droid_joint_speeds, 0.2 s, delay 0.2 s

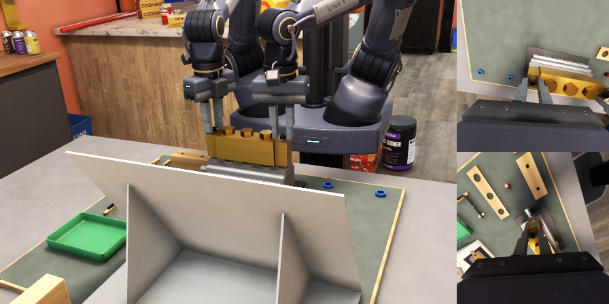R joints -52 46 -50 82 15 69 119, 503 -76 168, 0 0 -100, -92 40 0, 20. L joints -3 38 27 83 -35 75 -134, 502 92 168, 0 0 -100, 11 -99 0, 20. Torso joints 485. Base. Camera 1363 422 542, -80 -43 -41, -44 89 -8

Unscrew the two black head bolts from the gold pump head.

[0.00, 0.00, 0.00, 0.00, 0.00, 0.00, 0.00, 0.81, 0.00, 0.00, 0.00, 0.00, 0.00, 0.00, 0.00, 0.81, 0.000, 0.000, 0.000, 0.00]
